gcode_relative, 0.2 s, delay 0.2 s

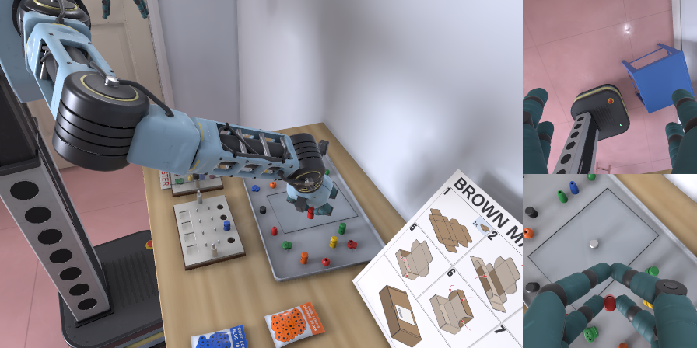R 460 -464 96, 41 29 -86, 60 -80 1, 0, tips 19 -6 130, 19 7 130, -19 13 132, -19 -13 132. L 276 478 247, 0 0 -100, 93 -38 0, 112, tips 19 66 131, 19 -66 131, -19 -66 131, -19 66 131. Base. Camera 99 -921 660, 34 68 -65, 90 -45 1

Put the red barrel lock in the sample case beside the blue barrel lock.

T1 G91 G1 X-43.0 Y13.5 Z-1.1 A0.3 B-0.2 C7.4 S0.5
